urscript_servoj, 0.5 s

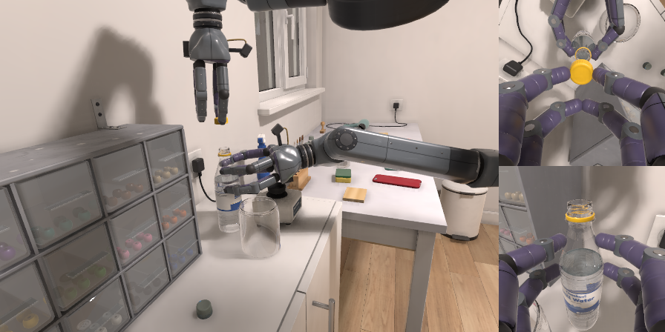R joints 3 3 -20 103 32 -25 63, 758 -4 154, 83 54 -14, 54 -84 0, 34, tips 22 -27 175, 22 26 174, -22 36 175, -22 -37 176. L joints 84 6 -61 41 -120 102 159, 778 11 301, 6 5 -100, -63 78 0, 25, tips 22 21 176, 22 -23 176, -22 -7 171, -22 8 171. Torso joints 690. Camera 408 547 390, 44 -84 -32, -89 -44 -7
servoj([0.0503, 0.0588, -0.3569, 1.7936, 0.5601, -0.4374, 1.0949]) # right
rq_move(198) # right
set_thumb([0.022, -0.027, 0.175]) # right
set_index([0.022, 0.026, 0.174]) # right
set_middle([-0.022, 0.036, 0.175]) # right
set_ring([-0.022, -0.037, 0.176]) # right
servoj([1.4721, 0.1056, -1.0590, 0.7217, -2.0981, 1.7834, 2.7707]) # left
rq_move(212) # left
set_thumb([0.022, 0.021, 0.176]) # left
set_index([0.022, -0.023, 0.176]) # left
set_middle([-0.022, -0.007, 0.171]) # left
set_ring([-0.022, 0.008, 0.171]) # left
set_torso([0.690])

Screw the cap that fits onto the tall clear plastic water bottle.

servoj([0.0472, 0.0569, -0.3568, 1.7990, 0.5561, -0.4393, 1.0962]) # right
rq_move(223) # right
set_thumb([0.022, -0.018, 0.172]) # right
set_index([0.022, 0.013, 0.170]) # right
set_middle([-0.022, 0.013, 0.170]) # right
set_ring([-0.022, -0.014, 0.170]) # right
servoj([1.4731, 0.1081, -1.0583, 0.7266, -2.0970, 1.7863, 2.7720]) # left
rq_move(237) # left
set_thumb([0.022, 0.005, 0.170]) # left
set_index([0.022, -0.001, 0.167]) # left
set_middle([-0.022, 0.001, 0.168]) # left
set_ring([-0.022, 0.000, 0.167]) # left
